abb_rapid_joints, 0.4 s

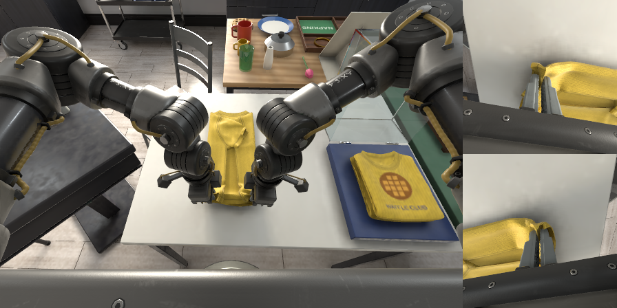R joints 95 9 -118 127 -58 -16 114, 359 -65 53, 3 14 -99, -100 3 -3, 5. L joints 88 11 -109 125 -68 -16 109, 365 57 53, 2 -14 -99, 100 -3 2, 7. Torso joints 734. Base. Head 0 56. Camera 121 0 618, 56 0 -83, 0 -100 0
T_ROB_R: MoveAbsJ [94.9,8.7,-117.9,126.9,-58.2,-16.4,114.1], vmax, fine, tool0;
T_ROB_R: g_MoveTo 4.5;
T_ROB_L: MoveAbsJ [88.4,11.1,-108.6,124.5,-67.8,-15.9,108.6], vmax, fine, tool0;
T_ROB_L: g_MoveTo 6.7;
Set_torso [734.2];
Set_base [0.0,0.0,0.0];
Set_head [-0.1,56.0];

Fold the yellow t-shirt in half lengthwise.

T_ROB_R: MoveAbsJ [99.0,10.5,-115.5,125.3,-59.0,-11.3,111.9], vmax, fine, tool0;
T_ROB_R: g_MoveTo 0.0;
T_ROB_L: MoveAbsJ [92.3,12.6,-106.1,122.9,-68.6,-11.2,106.3], vmax, fine, tool0;
T_ROB_L: g_MoveTo 5.4;
Set_head [-0.2,55.9];
